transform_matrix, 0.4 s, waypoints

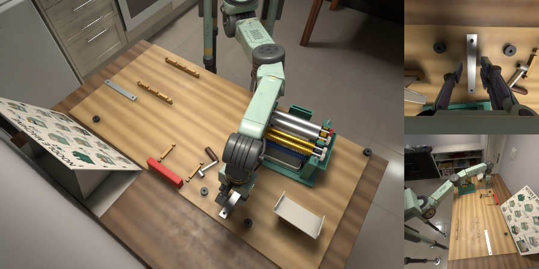R 914 23 62, 0 0 -100, -49 -87 0, 38. Base. Camera 1196 -11 795, -54 -9 -83, -12 99 -3
matrix: 0.873 -0.489 0.003 0.914 -0.489 -0.873 -0.002 0.023 0.003 0.000 -1.000 0.062; gripper: 0.038
base: 0.000 0.000 0.000

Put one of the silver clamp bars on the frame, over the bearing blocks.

matrix: 0.872 -0.489 0.003 0.912 -0.489 -0.872 -0.002 0.023 0.003 0.000 -1.000 0.035
